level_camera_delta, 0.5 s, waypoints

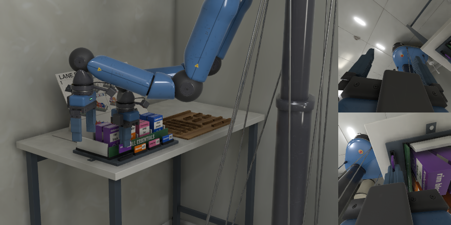R -154 577 1795, -2 100 2, -78 -3 63, 4. L -257 465 1549, 0 100 0, 26 0 97, 94. Base. Camera 640, 0 25 97, 100 0 0

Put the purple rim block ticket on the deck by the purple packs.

R501525500499500501496 L500500500500500500500 B500500500
